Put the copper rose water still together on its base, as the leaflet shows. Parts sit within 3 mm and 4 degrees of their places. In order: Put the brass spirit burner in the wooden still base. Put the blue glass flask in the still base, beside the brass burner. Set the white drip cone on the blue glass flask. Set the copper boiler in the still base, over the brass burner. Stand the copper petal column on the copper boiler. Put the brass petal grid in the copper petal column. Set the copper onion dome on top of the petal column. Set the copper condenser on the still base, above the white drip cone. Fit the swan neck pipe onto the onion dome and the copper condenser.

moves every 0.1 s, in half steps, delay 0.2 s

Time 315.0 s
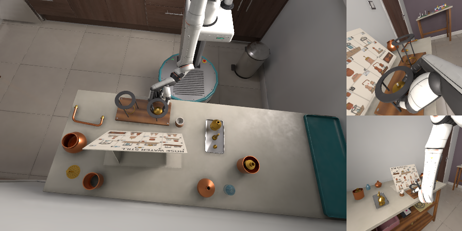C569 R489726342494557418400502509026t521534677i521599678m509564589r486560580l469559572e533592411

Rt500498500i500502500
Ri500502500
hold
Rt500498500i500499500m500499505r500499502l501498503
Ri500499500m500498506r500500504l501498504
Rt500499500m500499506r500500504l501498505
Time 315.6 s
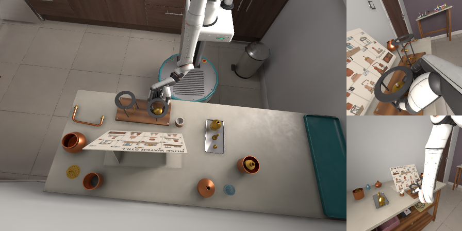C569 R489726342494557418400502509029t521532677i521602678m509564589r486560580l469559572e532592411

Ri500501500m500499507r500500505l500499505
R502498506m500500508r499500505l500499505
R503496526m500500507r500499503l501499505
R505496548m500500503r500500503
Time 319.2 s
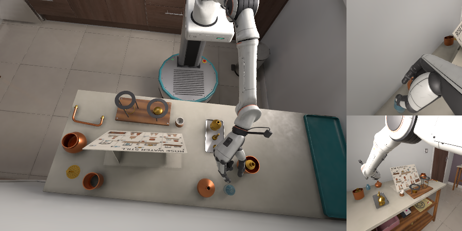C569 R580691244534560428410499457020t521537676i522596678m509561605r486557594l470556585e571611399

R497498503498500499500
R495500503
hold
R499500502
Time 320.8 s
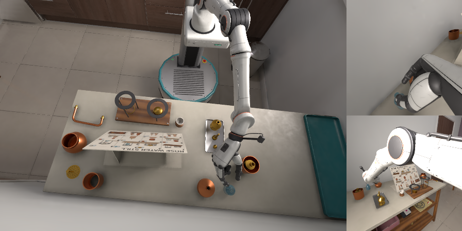C569 R580704243534559427410499457020t521537676i522596678m509561605r486557594l470556585e571625399

R505516486
R510534468
R512548461
R511544464t500502500i499499500
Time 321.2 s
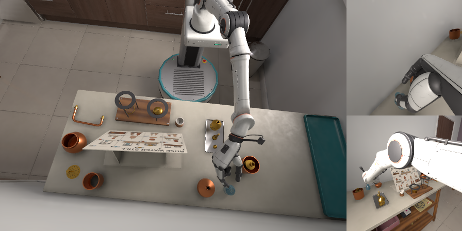C569 R581710239534559427410500457020t521537676i522596678m509561605r486557594l470556585e571633397

R508542475t500504500i499496500
R505534488t500504500
R503518495t500504500i500495500
R500504500t500503500i500495500
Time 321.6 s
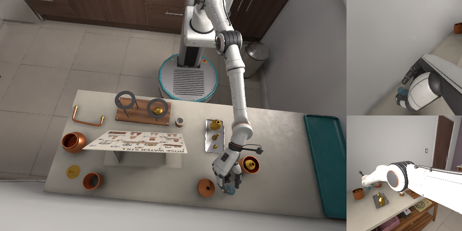C569 R583719234534559427410500457015t521541676i521593678m509561605r486557594l470556585e572652395

Rt500503500i501495500
Rt500503500i501494500
Rt500503500i501495500
Rt500503500i501495500
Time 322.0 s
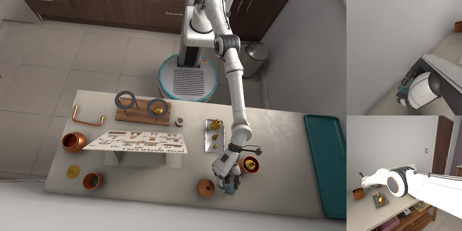C569 R583719233534559427410500457008t522545676i523587678m509561606r486557594l470556585e572654395

Rt500499500i500499499
Rt500503499i500495498m500500499r500500498l501500499
Rt500508497i500492497m500500495r500500496l501500496
Rt501511497i501490497r500500496
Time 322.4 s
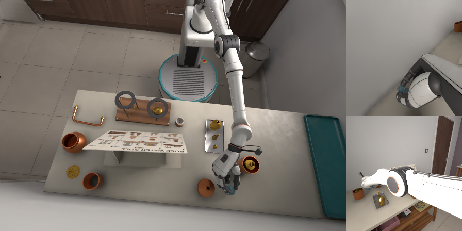C569 R583719233534559427410499457007t522545676i523584678m509562605r486557593l470556584e572654395

Rm500500495r500500496l501501496
Rm500500495r500500496l501501496
R497496503r500501496
R497494503m500500496r500501496l500501497
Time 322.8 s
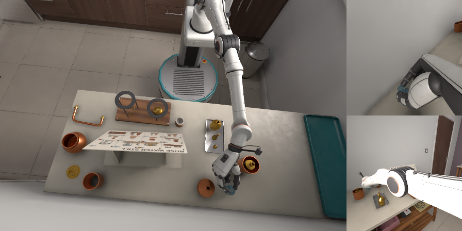C569 R583719233534559427410499457006t522546676i522583677m509562598r486557587l470557578e572654395

Rm500500496r500501496l500501497
hold
Rm500500496r500501496l500501497
hold
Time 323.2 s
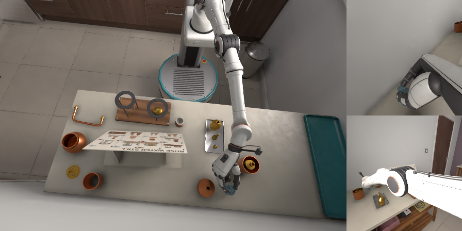C569 R583718233534559427410499457006t522546676i523583677m509562594r486558583l470558575e572654395

R499488502m500501496r499502498l500501498
R497466503
R492444508500502500500m500501498r499502499
R482426519500504500500
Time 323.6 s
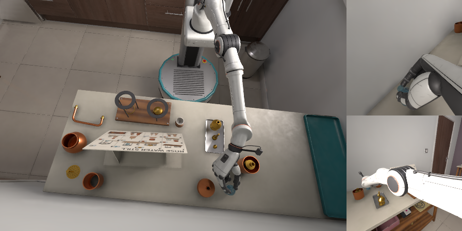C569 R583714233534559427410499457006t522546676i523583677m509563590r486560580l469559573e572651395

R469424533502506499500
R453428548502508499500
R441438559502510499500
R438446568502510499500
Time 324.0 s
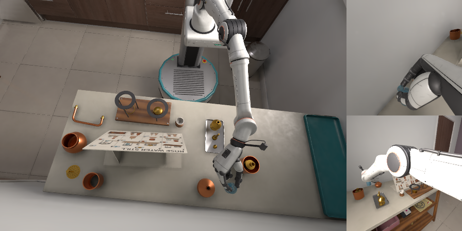C569 R575699241530559425407500462006t522546676i523583677m509564589r485560580l469559572e571629398

R437454573502510499500
R436458577502510499500
R436460579502510501500
R439462581501508502500
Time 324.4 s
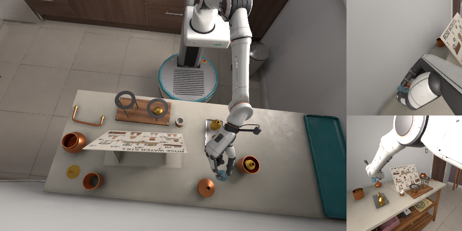C569 R561689257525559423405500469006t522546676i522583677m509564589r485560580l469559572e566606407

R437468583500508500500
R440472584502508499500
R440474586502508499500
R440478586500508500500
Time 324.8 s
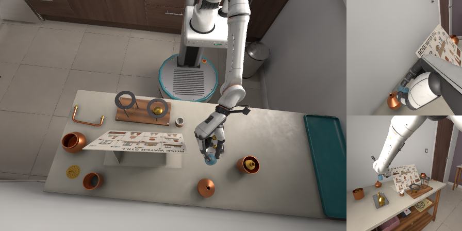C569 R548682274520559422403500475006t522546676i523583677m509564589r485560580l469559572e561591419

R441484588500508500500
R438488587502508499500
R434492586502508499500
R430500581500508500500
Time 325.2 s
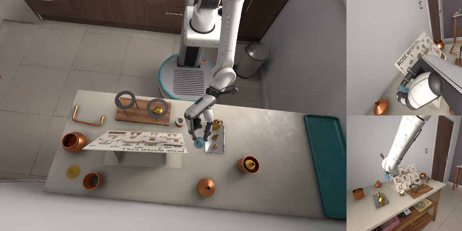C569 R535678293516558420402500481006t522546676i523583677m509564589r485560580l469559572e557580432

R426504580500508500500
R424508578500508500500
R425510576500508500500
R426512573500510500500
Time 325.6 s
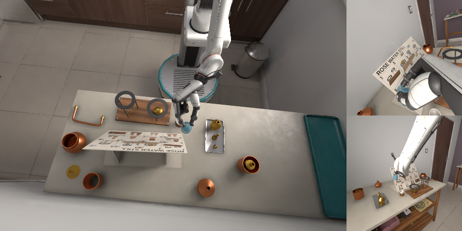C569 R521679308512558419401500485006t522546676i523583677m509564589r485560580l469559572e553574441

R425514576500510500500
R426514578498510501500
R427514577498510501500
R429516577500510500500
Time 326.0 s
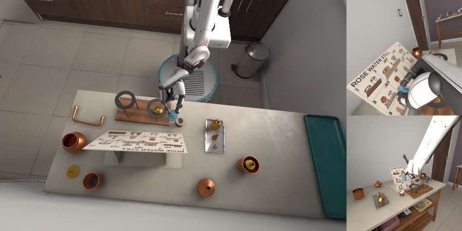C569 R504682325507557418400500492006t522546676i523583677m509564589r485560580l469559572e548571448

R427518577500510500500
R429520575500510500500
R429524577500510500500
R429524577498508501500
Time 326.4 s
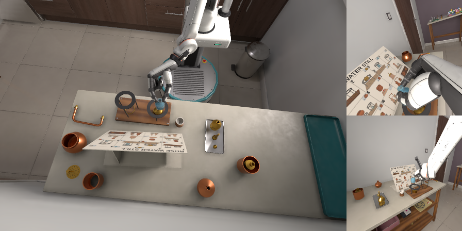C569 R486687343501557418400501499006t522546676i523583677m509564589r485560580l469559572e544570453

R431530574498508501500
R434538571500508500500
R434542569500508500500
R433544566500508500500
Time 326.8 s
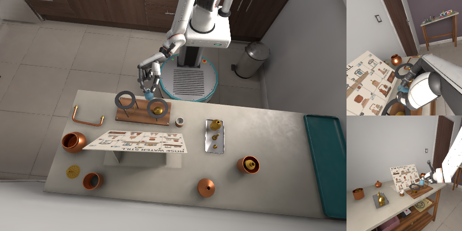C569 R471695359497556417400501504006t522546676i523583677m509564589r485560580l469559572e536571453

R430548562
R426550555498506501500
R429548537
R446540498501504502500
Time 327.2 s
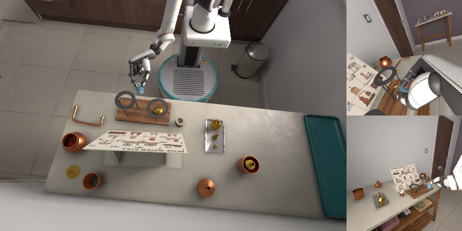C569 R457704371495556417400501507006t522546676i523583677m509564589r485560580l469559572e523577451

R463530462501504502500
R482518439
R493510434
R499504442
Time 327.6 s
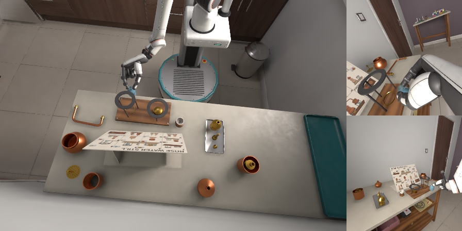C569 R448712365494555417400501508006t522546676i522583677m509564589r485560580l469559572e514585444

R500502461
R502498483
hold
hold
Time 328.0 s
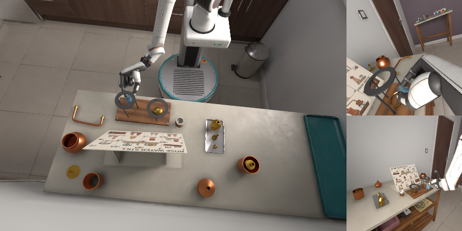C569 R447713356493556417400501509006t522546676i522583677m509564589r485560580l469559572e515587440

R502496499
hold
hold
R504498499
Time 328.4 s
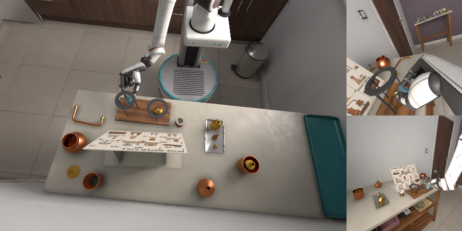C569 R447713356493556417400501509006t522546676i523583677m509564589r485560580l469559572e515587439

hold
hold
hold
R500498485
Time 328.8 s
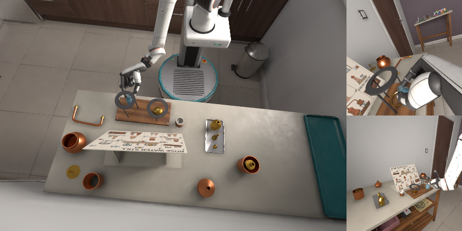C569 R448713356493556417400500509006t522546676i523583677m509564589r485560580l469559572e515587439

R498498468502500499500
R497498459504500499500
R498498461504498499500
R498500468
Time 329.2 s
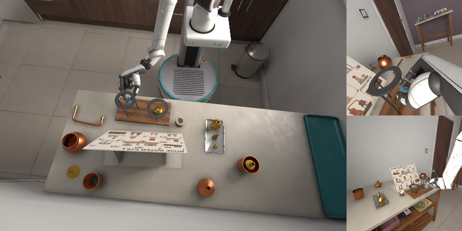C569 R447713350493557418400501509006t522546676i523583677m509564589r485560580l469559572e516588437

R500504477502500499500
R501508487
R501508498
R501504502t501511497i501492498r500501499
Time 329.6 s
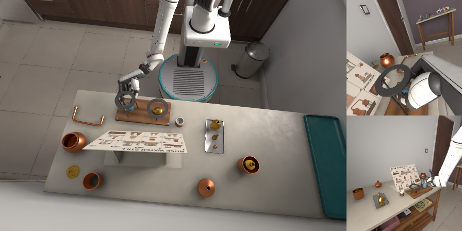C569 R447714344494558419400501508006t522546676i523583677m509564589r485560580l469559572e516590434

hold
hold
hold
hold
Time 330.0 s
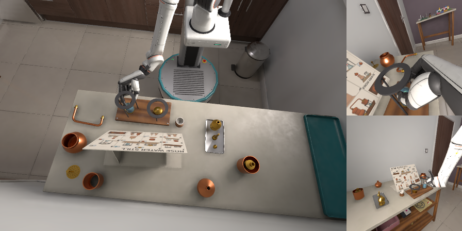C569 R446715344494558419400501508006t522547676i522584678m509564589r486561579l469559572e516591434

hold
R501498504
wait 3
Rt500505499i501495499
R501498504t499500500i500499500
Rt500499500i500501500
Rt500499500i499502500
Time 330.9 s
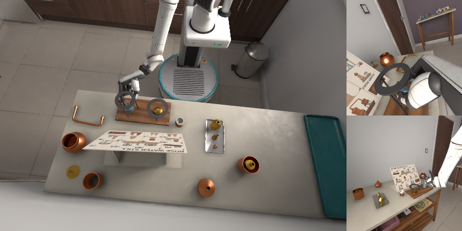C569 R446715345494558419400501508007t521545676i522585678m509564589r486561579l469559572e515591434

Rt500499500
hold
hold
Ri500503500m500498507r500498506l501498505
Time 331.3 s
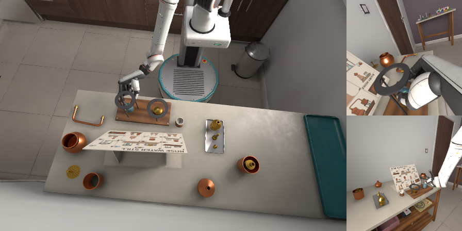C569 R446715345494558419400501508009t521544676i522587678m509564589r486561579l469559572e515591434

Rm500499506r500498505l500498504
Rm500499510r500497509l501498508
Rt500499501m500500506
Rm500501506r500499507l500500504
Rt500499500m500500503r500500503l500500502
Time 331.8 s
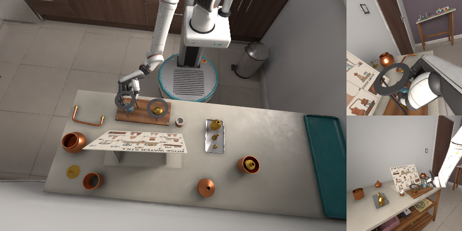C569 R446715345494558419400501508011t521544677i522590678m509562600r486557590l469556581e515591434

Rm499500503r500500503l501500502
Rm499500503
R502498514m500500503l501499502
R505498536m500500502
R507498556
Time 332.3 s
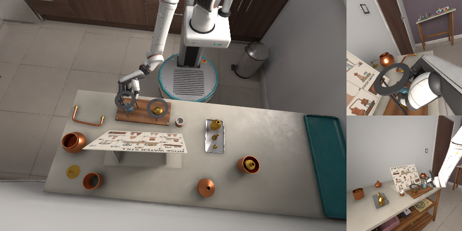C569 R446715346494558419400501508011t521543676i522590678m509562605r486557594l470556584e515590434

R508500568
R519494570500502500500t500495500i499505499
R540486564500506500500t500489500i499511499
R565476543502508499500t500487500i499513500
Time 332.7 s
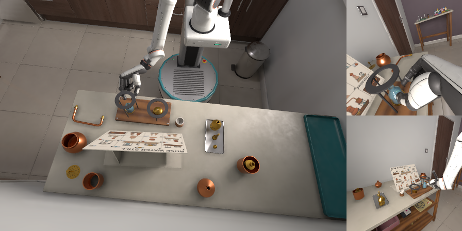C569 R449715359493558419400501509013t521542676i522591678m509562605r486557594l470555585e515587440

R587468510502512499500
R597466484502514499500
R600468471502512499500
R594474465502510499500i500501500
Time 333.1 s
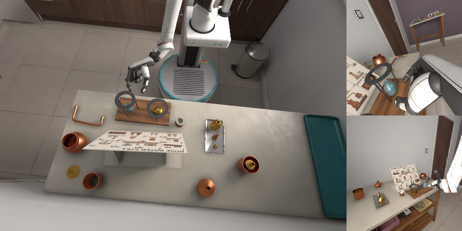C569 R463709364487559420401501517031t521530676i521603678m509562605r486557594l470555585e529579442

R591480461502508499500
R591488459502508499500
R592490457504508501500
R593494454504508501500
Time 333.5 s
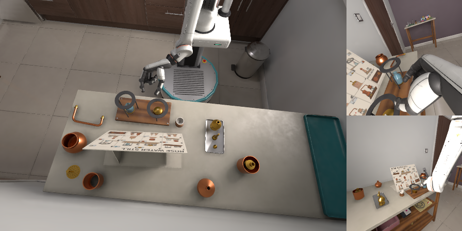C569 R482704357480560423403501525033t521529676i521604678m509562605r486557594l470555585e543576440

R595496454504508501500
R597500451506508500500
R600506448508508498500
R598514449507510496500
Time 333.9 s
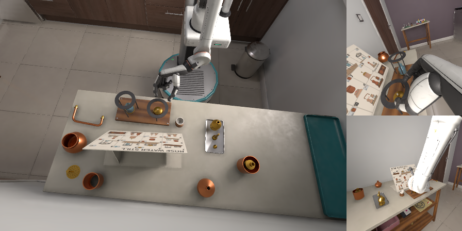C569 R504703347473563428406498533033t521529676i521604678m509562605r486557594l470555585e555578435

R591520453507510494500
R576522459506508492500
R556518469504506493500
R532512481503502495500
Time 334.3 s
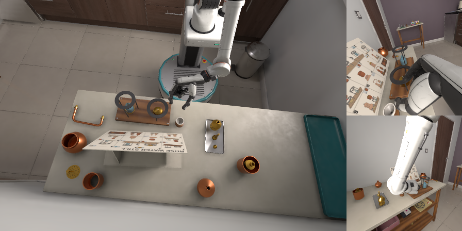C569 R523708337469568434409498541033t521529676i521604678m509562605r486557594l470555585e565583427

R513504494
hold
hold
hold
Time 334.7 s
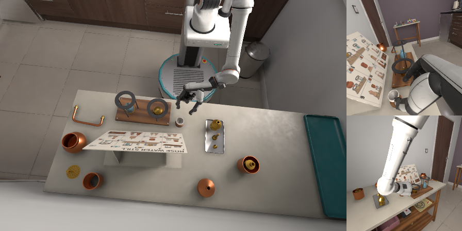C569 R527709335469569435409499542033t521529676i521604678m509562605r486557594l470555585e567585426

hold
hold
R498498501
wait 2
R499500502
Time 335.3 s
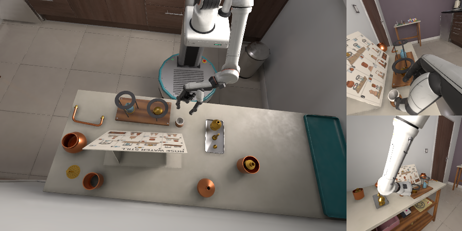C569 R527709335470569435409500542033t521529676i521604678m509562605r486557594l470555585e567585426

hold
R498502501
R491516488
R485532473
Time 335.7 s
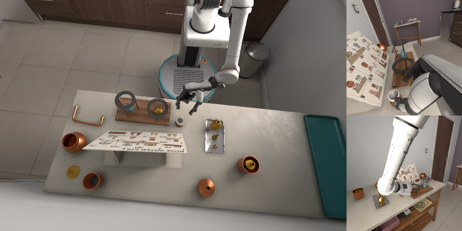C569 R527710334470569435409500542033t521529676i521604678m509562605r486557594l470555585e567586425

R480546464
R482548465t501503500i500497500
R486544477t501505500i500495500
R493532488i500495500
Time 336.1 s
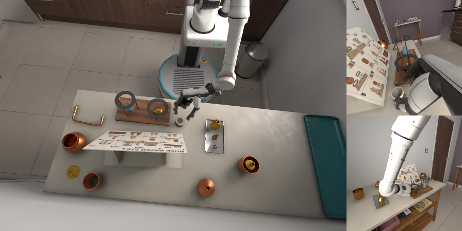C569 R523720326470570435409500542030t521530676i522603678m509562605r486557594l470555585e566594417

R497518497t500504500i500495500
Rt500503500i500495500
Rt500503500i500495500
Rt500503500i500495500
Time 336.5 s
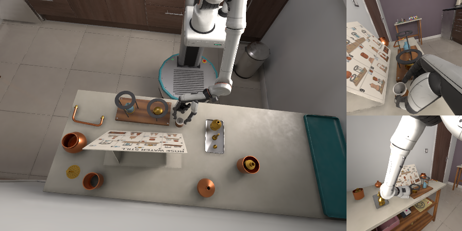C569 R522724325470569435409500542023t522535676i522597678m509562605r486557594l470555585e566598413

Rt499499500i499498500
Rt500502500i500496499m500500499r500500499l500500499
Rt500507499i500493498m500500496r500500496l500501497
Rt501509498i501492498m500500495l501501496
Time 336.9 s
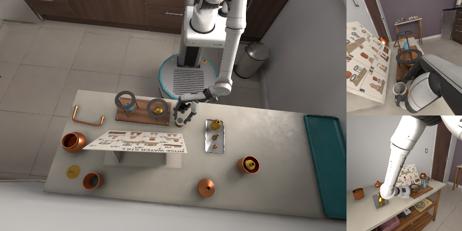C569 R522724325470569435409500542021t521535677i522594678m509562604r486557593l470555584e566597413

R501494502t501510498i501491498m500500495r500500496l501501496
R501476502m500500496r500500496l501501496
R497456503i501491498m500500496r500500496
R490436509500498500500t500510498i501491498m500500496r500501496l500501497
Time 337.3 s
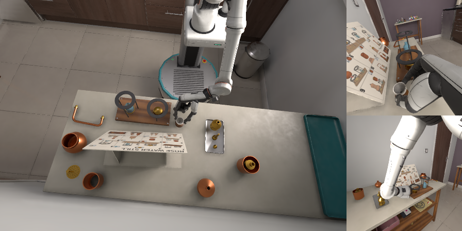C569 R522720325470569435409500542020t522537676i522593678m509562598r486557587l470557578e566596415

R480424518498496501500m500500496r500501496l500501497
R463420531496490501500m500500496r500501496l500501497
R447426543496488501500t501510498m500500496r500501496l500501497
R432440555494486502500
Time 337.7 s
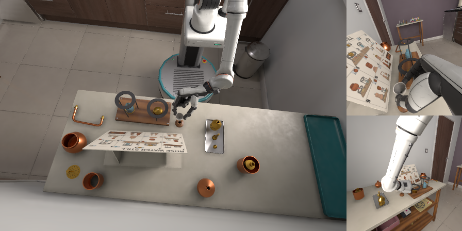C569 R518707329472568433407500538019t521537676i522593678m509562593r486558583l470558575e562585425

R423458560492486502500m500501497r499502498l500501498
R419478561492490502500
R418490559490492503500
R420500558490494501500m500501500r500502499
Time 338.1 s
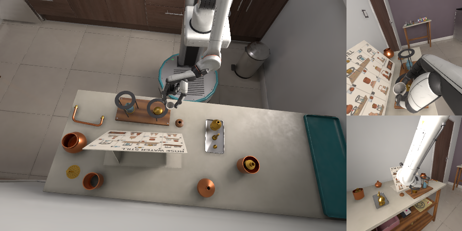C569 R500697342480564426404501527020t521537676i522593678m509563589r486560580l469560572e553575440

R422504558490496501500
R424506556488496503500
R427510553488496503500
R425514553486496504500
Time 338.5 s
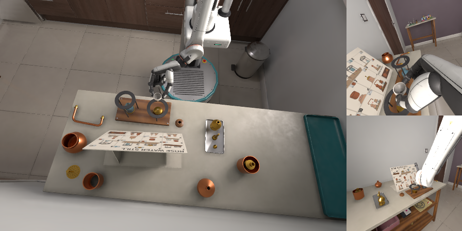C569 R484698354483558420402502522020t521537676i522593678m509564589r486561579l469560572e545573446

R424516556485496504500
R422520558483494505500
R419524561481494505500
R417524561477492506500
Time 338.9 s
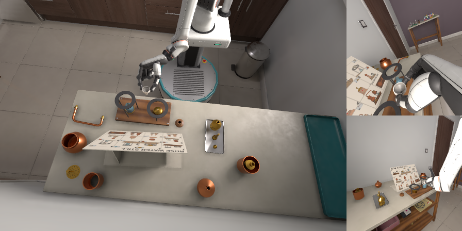C569 R467701366486548414401502517020t521537676i522593678m509564589r486561579l469560572e532576446

R420524557473490507500
R431522529470492506500
R445518494474494505500
R468510459485496504500
